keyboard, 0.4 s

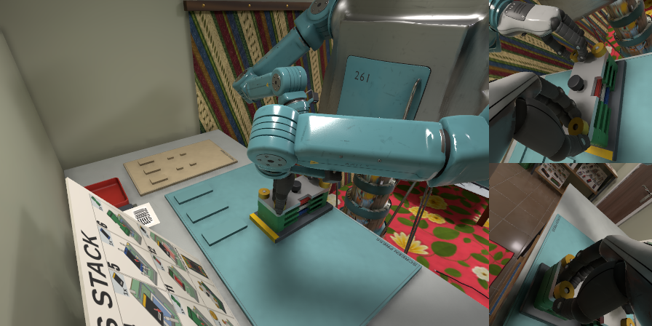R 160 345 537, 0 100 0, 39 0 -92, 22, tips 14 28 124, 24 65 125, 7 66 126. L 72 344 411, 0 100 0, -17 0 -99, 22, tips 17 -28 124, 24 -65 125, 6 -64 125. Base. Camera 443, 0 52 86, 100 0 0

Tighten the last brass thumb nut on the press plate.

R> a2 q47 z5 thumb 0 -2 0 index 0 3 0 middle 0 3 0 L> d1 f1 w1 q47 z3 thumb 0 1 0 index 0 -1 0 middle 0 -2 0
